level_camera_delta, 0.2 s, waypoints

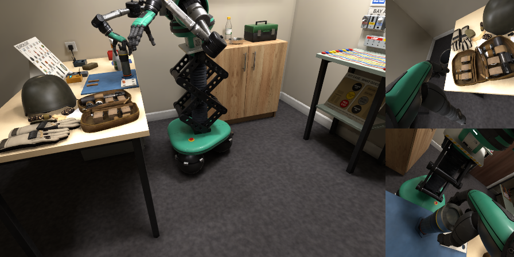R -462 293 1478, -1 100 0, 99 1 15, 66, tips 15 6 124, 23 87 126, 6 88 126, -10 39 65, -22 39 59. L -229 175 1039, 0 100 -1, 69 1 73, 96, tips 15 12 123, 21 -106 124, 4 -106 125, -12 -107 122, -28 -104 102. Base. Camera 1207, -3 51 86, 100 5 0

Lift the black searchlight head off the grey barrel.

R500500501499559499501t500500500i500501500m500501500r500500501l500500500 L500500500 B500500500
